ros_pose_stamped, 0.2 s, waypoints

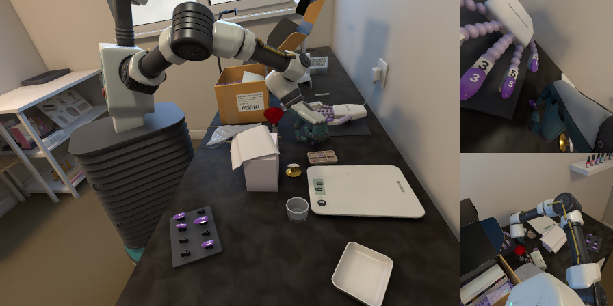R 465 -561 756, -24 -14 -96, 59 -81 -3, 5, tips 17 32 106, 18 61 107, 7 43 74, -10 40 66, -21 39 59. Base. Camera -5 -1057 1195, 31 78 -55, 87 -46 -16
pose: {position: {x: 0.4652, y: -0.5611, z: 0.7562}, orientation: {x: 0.941, y: 0.307, z: -0.136, w: 0.029}}
gripper: {position: 0.0048}
thumb: {thumb_x: 0.0174, thumb_y: 0.0323, thumb_z: 0.1060}
index: {index_x: 0.0181, index_y: 0.0609, index_z: 0.1072}
middle: {middle_x: 0.0065, middle_y: 0.0434, middle_z: 0.0742}
ring: {ring_x: -0.0097, ring_y: 0.0397, ring_z: 0.0662}
little: {little_x: -0.0214, little_y: 0.0390, little_z: 0.0594}
base: {forward: 0.0000, left: 0.0000, turn_left: 0.000}

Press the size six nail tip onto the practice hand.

pose: {position: {x: 0.4650, y: -0.5611, z: 0.7557}, orientation: {x: 0.941, y: 0.307, z: -0.137, w: 0.029}}
gripper: {position: 0.0057}
thumb: {thumb_x: 0.0174, thumb_y: 0.0329, thumb_z: 0.1064}
index: {index_x: 0.0173, index_y: 0.0620, index_z: 0.1085}
middle: {middle_x: 0.0057, middle_y: 0.0434, middle_z: 0.0740}
ring: {ring_x: -0.0097, ring_y: 0.0398, ring_z: 0.0664}
little: {little_x: -0.0210, little_y: 0.0390, little_z: 0.0601}
base: {forward: -0.0001, left: -0.0001, turn_left: 0.000}
